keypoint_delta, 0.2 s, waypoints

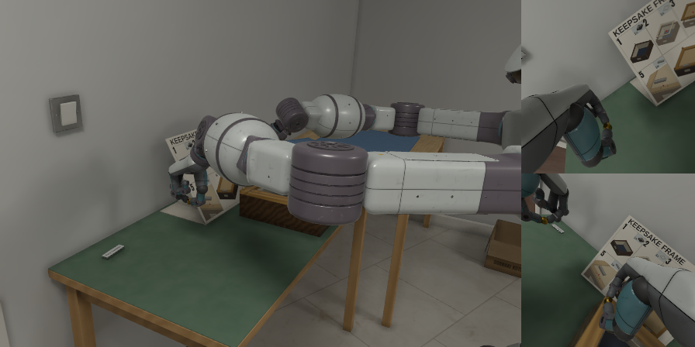R -13 499 1312, 0 100 -1, -96 0 28, 3, tips 25 40 133, 27 71 135, 9 56 79. L -186 492 1092, -1 100 1, 84 1 -54, 3, tips 24 -41 133, 27 -72 135, 9 -55 78. Base. Camera 637, 1 34 94, 100 -3 0

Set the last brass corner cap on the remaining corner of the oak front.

R511500529496500500505500498t501505498i501495498m500500500 L524501535497500503505500499t501497499i501504498m500500500 B500500500
